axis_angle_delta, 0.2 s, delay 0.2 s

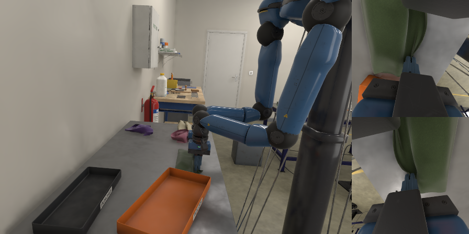R 374 -157 13, 0 0 -100, 100 -3 0, 2. L 374 -19 13, 1 0 -100, -100 3 -1, 2. Base. Camera 442 892 469, 4 -97 -24, -100 -6 5

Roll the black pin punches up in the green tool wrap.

right position: 0.3 0.0 -0.3; rotation: 0.11 0.98 -0.16 0.2; gripper: 0.2
left position: 0.2 0.0 -0.3; rotation: 0.61 0.79 0.04 0.3; gripper: 0.0
base: 0.0 0.0 0.0
